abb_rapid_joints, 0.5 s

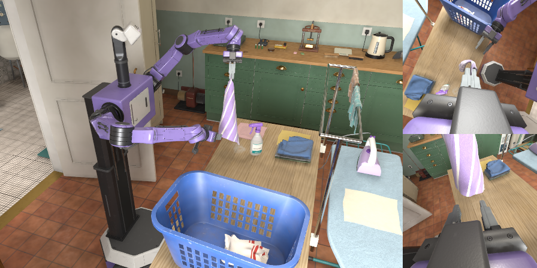R joints 113 42 59 103 -13 -28 -58, 542 -5 1135, 20 85 -50, 97 -22 0, 47. L joints 144 25 47 58 15 -106 -21, 575 156 1390, 11 -49 -86, -98 -22 0, 2. Torso joints 841. Base. Camera 962 -1373 2032, -29 80 -53, 94 33 -1
T_ROB_R: MoveAbsJ [113.4,42.4,59.0,103.1,-13.1,-28.1,-58.3], vmax, fine, tool0;
T_ROB_R: g_MoveTo 46.6;
T_ROB_L: MoveAbsJ [144.0,25.3,46.9,58.4,15.0,-105.9,-20.7], vmax, fine, tool0;
T_ROB_L: g_MoveTo 1.9;
Set_torso [840.9];
Set_base [0.0,0.0,0.0];

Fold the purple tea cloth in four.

T_ROB_R: MoveAbsJ [115.9,43.1,55.7,108.9,-16.1,-17.9,-57.5], vmax, fine, tool0;
T_ROB_R: g_MoveTo 43.6;
T_ROB_L: MoveAbsJ [153.6,26.4,39.9,70.7,6.9,-90.2,-8.9], vmax, fine, tool0;
T_ROB_L: g_MoveTo 0.0;
